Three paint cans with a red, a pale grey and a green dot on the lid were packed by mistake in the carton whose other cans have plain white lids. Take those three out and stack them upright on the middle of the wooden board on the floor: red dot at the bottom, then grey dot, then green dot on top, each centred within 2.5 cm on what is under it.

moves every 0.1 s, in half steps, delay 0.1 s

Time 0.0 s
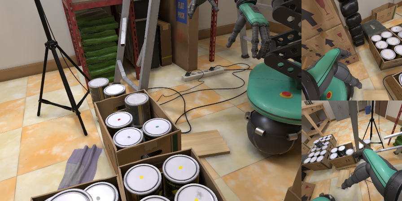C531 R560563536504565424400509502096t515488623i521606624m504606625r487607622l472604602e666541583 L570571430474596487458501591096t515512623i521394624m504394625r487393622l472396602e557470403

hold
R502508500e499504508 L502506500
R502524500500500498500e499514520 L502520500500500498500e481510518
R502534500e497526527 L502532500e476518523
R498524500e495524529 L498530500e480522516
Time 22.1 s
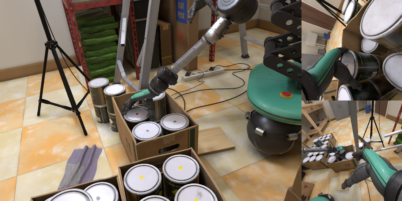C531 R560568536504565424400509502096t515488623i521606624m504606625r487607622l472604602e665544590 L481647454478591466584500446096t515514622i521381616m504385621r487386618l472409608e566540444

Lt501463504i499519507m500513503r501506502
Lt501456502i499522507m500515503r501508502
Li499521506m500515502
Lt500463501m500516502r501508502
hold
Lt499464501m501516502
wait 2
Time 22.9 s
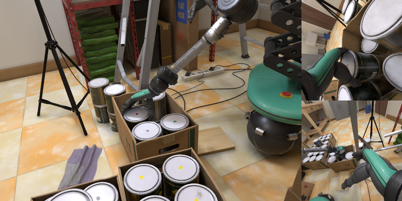C531 R560568536504565424400509502096t515488623i521606624m504606625r487607622l472604602e665544590 L481647454478591466584500445096t516506624i522386618m504387622r487388618l472393601e566540444

hold
hold
hold
Lt498463501r502507502
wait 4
Lt497464501
hold
L500500498498500500500
L500496498
L500492498
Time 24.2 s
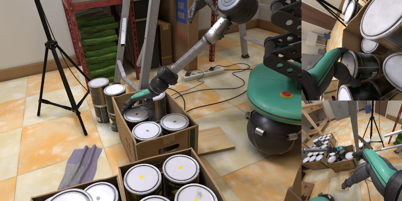C531 R560568536504565424400509502096t515488623i521606624m504606625r487607622l472604602e665544590 L481647454478591466584500446096t515506624i522386618m504387622r487388618l472393601e567540444

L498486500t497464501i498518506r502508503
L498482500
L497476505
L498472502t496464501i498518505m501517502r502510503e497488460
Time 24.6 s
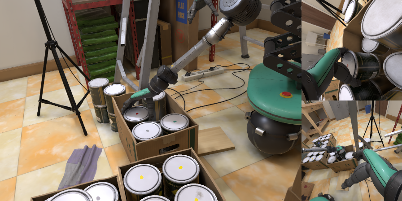C531 R560568536504565424400509502096t515488623i521606624m504606625r487607622l472604602e665545590 L481646454478591465584500446096t515505624i522386618m504387622r487388619l472393601e567540439

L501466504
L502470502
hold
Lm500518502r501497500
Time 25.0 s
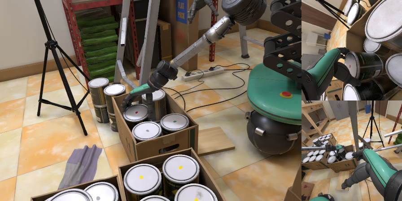C531 R560568536504565424400509502096t515488623i521606624m504606625r487607622l472604602e665544590 L481641454478591465584500446096t514505624i523388619m505387622r488395621l472393601e567538432

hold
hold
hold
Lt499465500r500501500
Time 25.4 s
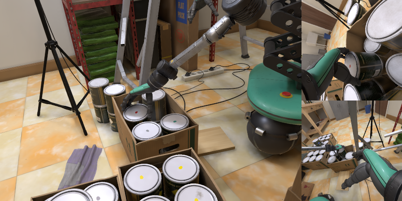C531 R560568536504565424400509502096t515488623i521606624m504606625r487607622l472604602e665544590 L481641454478591465584499446096t514505625i523388619m505386622r488391621l472393601e567538431

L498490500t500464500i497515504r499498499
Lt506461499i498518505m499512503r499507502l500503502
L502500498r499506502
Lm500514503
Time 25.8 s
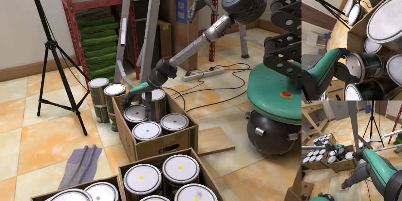C531 R560568536504565424400509502096t515488623i521606624m504606625r487607622l472604602e665544590 L481640454478591465584499445090t511497626i522392621m504392623r488394621l472395602e567537431

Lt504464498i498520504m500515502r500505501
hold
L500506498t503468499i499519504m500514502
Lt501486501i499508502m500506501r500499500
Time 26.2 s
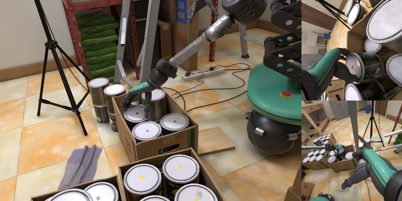C531 R560568536504565424400509502096t515488623i521606624m504606625r487607622l472604602e665544590 L481640454478591465584499446089t511496626i522392622m504391624r488400623l472396603e567537431

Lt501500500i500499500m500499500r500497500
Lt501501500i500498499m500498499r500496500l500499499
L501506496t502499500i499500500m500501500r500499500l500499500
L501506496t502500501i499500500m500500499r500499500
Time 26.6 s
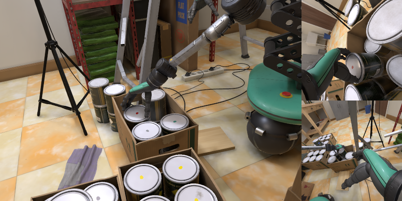C531 R560568536504565424400509502096t515488623i521606624m504606625r487607622l472604602e665544590 L480640455478591465584499446092t509497626i523390621m504389624r488397623l473397603e566537431

Lm500501500
L499508494t503507499i500495496m500495496r500492496l500494496
Lt505519495i499492494r500496498l500497498
L501510496t506524493m500495497r500493496l500495496
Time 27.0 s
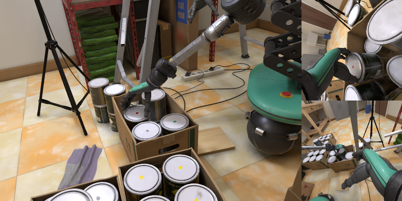C531 R560568536504565424400509502096t515488623i521606624m504606625r487607622l472604602e665544590 L480640455478591465584499446096t509498626i522387619m504387621r488393621l472393600e566537432

L500508500t507522492m500499500r500495498l499500500
L498500502t500509495i500496498m500498499r500493496l500495496
Lt500506497i500491494m500493495r500491494l499491493
Lt500507496r500492494l500491492
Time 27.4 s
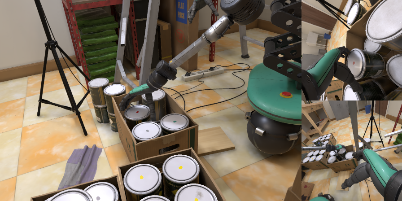C531 R560568536504565424400509502096t515488623i521606624m504606625r487607622l472604602e665545590 L480641454478591465584500446096t515522618i521379614m504383619r487386617l472389597e566538433

Lt505507496i500496497r500493495
Lt500504497i500501501m500499499l500498498
Li500503503
Lt495499499i500504503
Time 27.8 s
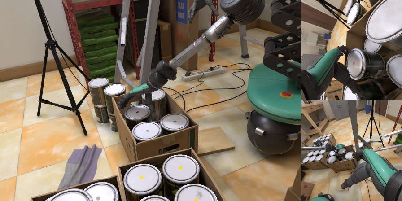C531 R560568536504565424400509502096t515488623i521606624m504606625r487607622l472604602e665544590 L480641454478591465584500446096t516529614i521374611m504378615r487378611l472383592e567538434

L500500500t499500499
Li500502501
Li500501501
Lt501500500
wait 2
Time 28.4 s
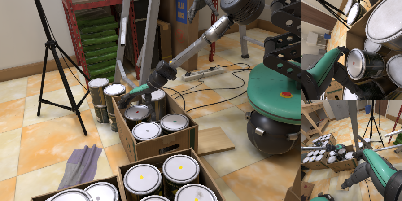C531 R560568536504565424400509502096t515488623i521606624m504606625r487607622l472604602e665544590 L480641454478591465584500446096t515529613i521378614m504378615r487377611l471381590e567538434

hold
hold
L502500500
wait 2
L502498510506500497500
L506498519511500492500
L507500525513500492500
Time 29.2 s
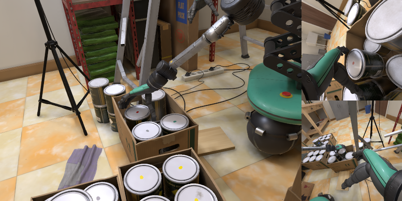C531 R560568536504565424400509502096t515488623i521606624m504606625r487607622l472604602e665544590 L480642455478592467584500446096t515529613i521378614m504378615r487377611l471381590e566538434

L506504523513500492500
L504512513
L501518506
L502524502
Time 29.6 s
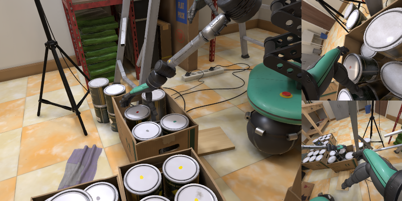C531 R560568536504565424400509502096t515488623i521606624m504606625r487607622l472604602e665544590 L482643460483595474584500446096t515529613i521378614m504378615r487377611l471381590e564537435

L502522500t500499501i500501501r500501501l500501501
L499512494t500495503i500503502m500501501
L498504490t500498501m500502502r500502501l500503503
L500500488t500495503i500508505m500507505r500507505l500507506
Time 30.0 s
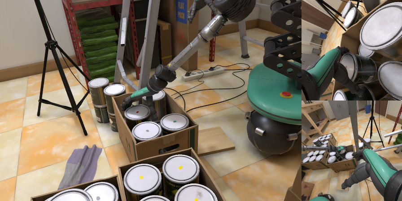C531 R560568536504565424400509502096t515488623i521606624m504606625r487607622l472604602e665544590 L482647460483595474584500445096t515527614i521379615m504378615r487378612l471382591e564538443

L500498490t500491506i500512508m500512508r500511508l501511509
L501498492t500491506i500508506m500512508r500511507l501511508
Li499499498m500512505r500512505l500509506
L503504491t500493503m500501500r500506502l500504503
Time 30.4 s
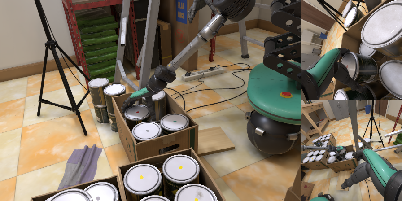C531 R560568536504565424400509502096t515488623i521606624m504606625r487607622l472604602e665544590 L481646459483595475584500445096t515519620i522383619m504388623r487388619l472392600e563538443

L503504491t500481505i499517506m500505500r500501500l500503502
R500498500 Lt500465506i499525510m500511502r501502501
Lt501453503i499530509m500518502r501506502
L503502493r501507502
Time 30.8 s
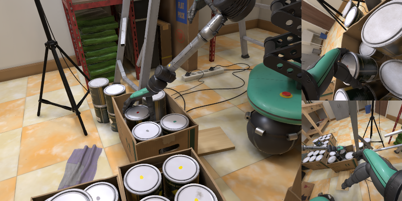C531 R560568536504565424400509502096t515488623i521606624m504606625r487607622l472604602e665544590 L481647458483595475584500445096t515511623i522387620m504389623r487390620l472398603e563538443

Lt500458502r501508502
L507502493500496498500i498527507
L509502494500494498500
L511502496498486500500
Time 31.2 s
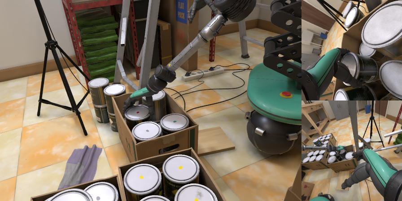C531 R560568536504565424400509502096t515488623i521606624m504606625r487607622l472604602e665544590 L482646458483595475584500446096t516509623i522389622m504390624r487392621l472398604e564538441

L512502500498476500500
L516504501498468500500t499460502i497525506m501517502r502509502
L519504503500464500500t499469503i497519505m501512502r503505502
L519506505500462500500t500478503i497513504m502509502
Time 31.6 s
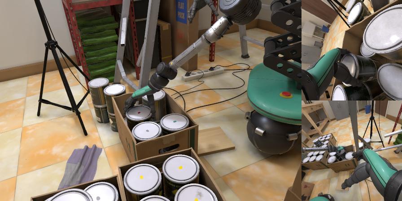C531 R560568536504565424400509502096t515488623i521606624m504606625r487607622l472604602e665544590 L484646459488595472591500459096t514507624i522391623m503390624r486391620l472398604e567540440

L519506507500462500500t502481503i497511503m502512501r504509502
L522506508498464500500t503484503i498510503m502512502r504511503
L522508510498466500500t503486503i499508503m501511502
R498500498 L522510510500470498500t502487503i499505502
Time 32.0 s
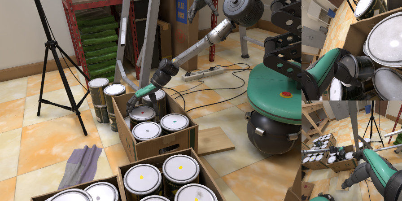C531 R560568536504565424400509502096t515488623i521606624m504606625r487607622l472604602e665544590 L486645460494595470599501484096t513507624i520393623m504390624r486390620l472398604e571543443

L521514506499474496500t501492501i499504501m500508501r503509503
L514514499499484496500t498502499i500499499m500502500r500503501
R500500500 Lt498507498i500497498m500499499r499501500
Lt498509498i500496498m500499499r499501500l501500500
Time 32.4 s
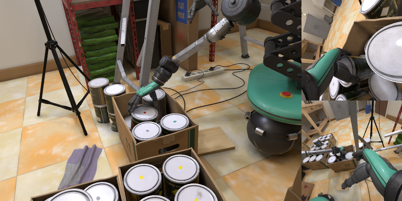C531 R560568536504565424400509502096t515488623i521606624m504606625r487607622l472604602e665545590 L488645462498595469600502501092t515500626i520395624m504390623r487387619l471397603e571544448

L508510501i500497499m500499500r500502500l501500500
L506508499t499504499i500497498m500500499r501502500l501499500
L504506499t500506498i500494497m500497497r501500499l501496497
L504504499t501513494i501489493m500493493r502496495l501490492
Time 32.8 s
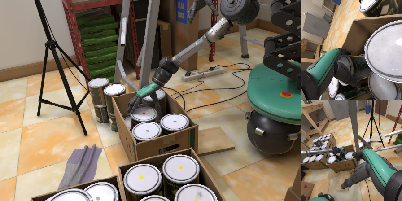C531 R560568536504565424400509502096t515488623i521606624m504606625r487607622l472604602e665545590 L488646461499595469600501501096t513509624i520391622m504385621r485381616l471395602e570543449

Lt500515493i501489493m499491492r502495494l501490492
L502500500t500511494i501494496m499491492r502497495l501492493
Lt499505497i500499500m500495497r501500498l500496496
Lt500502498i500502501m500501501r500503500l499496497
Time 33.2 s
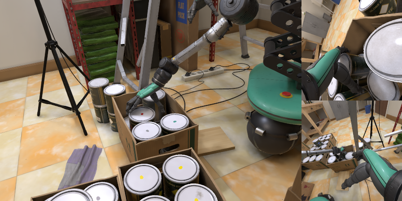C531 R560568536504565424400509502096t515488623i521606624m504606625r487607622l472604602e665545590 L489647461500595469600500501096t514524617i521379615m504375613r488373608l473387596e570543450

Lt502501499i500502501m500505504r500504502
L500500498m500506505r499504503
L495500495504498501500m500505504r499504503
L490500492511496502500r499505503
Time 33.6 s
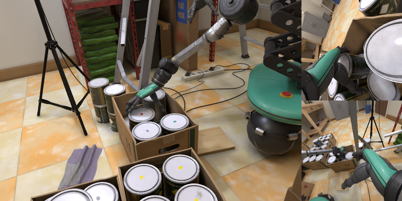C531 R560568536504565424400509502096t515488623i521606624m504606625r487607622l472604602e665545590 L488647461501595469600500501096t515526615i521381616m504377615r489374608l472384594e570543450

L490498490517492503500m500504502r499505503
L494498487521490502500r499504503
L498498486527490503500m500503501r498503503
L499500484531488505500
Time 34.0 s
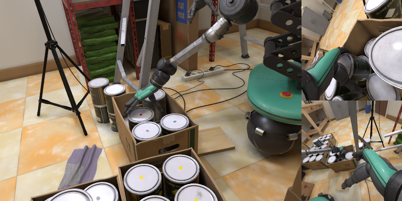C531 R560568536504565424400509502096t515488623i521606624m504606625r487607622l472604602e665545590 L486647460500598480600501506096t515525615i521381616m504380617r489377610l472384593e569543448

L501502484531486505500
L501500484531486505500
L503500483533488504500
L503502481533488504500m498503501
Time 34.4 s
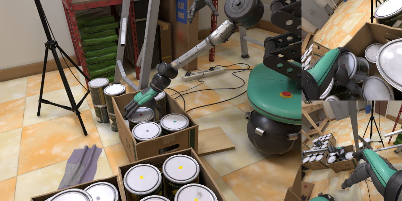C531 R560568536504565424400509502096t515488623i521606624m504606625r487607622l472604602e665545590 L486647459498600502599502514096t515525615i521381616m505380617r487378612l472384593e572544441

L503502483531486505500
L503502483529486505500m497504501r500501500
L503502483527490503500i499501501
L503502483521492502500r500499499
